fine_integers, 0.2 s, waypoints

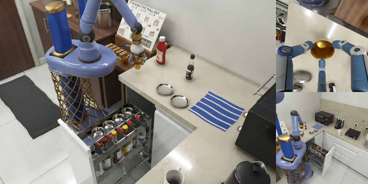R 380 99 569, 1 4 -100, 46 89 4, 51, tips 0 -32 147, 30 18 147, -29 17 146. Base. Camera 980 -1163 1480, -33 69 -65, 90 43 1
38009,9890,56872,-7385,-30491,-674,5132,0,-3241,14669,3004,1750,14664,-2927,1692,14644,0,0,0

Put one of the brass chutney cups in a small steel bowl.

39488,4718,56950,-7387,-30575,-594,3650,0,-2566,14506,2137,1265,14429,-2038,1150,14419,6,18,1
